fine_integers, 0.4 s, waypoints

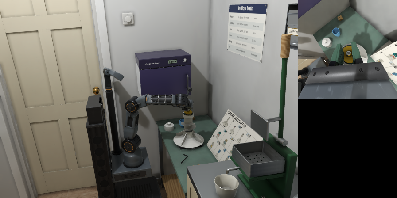R 474 -58 284, 45 69 -57, 85 -53 1, 24. Base. Camera 8 -1577 963, 12 93 -36, 99 -15 -6
47389,-5840,28435,-21451,-11910,-11305,2399,0,0,0

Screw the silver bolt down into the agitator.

47410,-5862,28342,-24682,-13583,-6659,2399,0,0,0
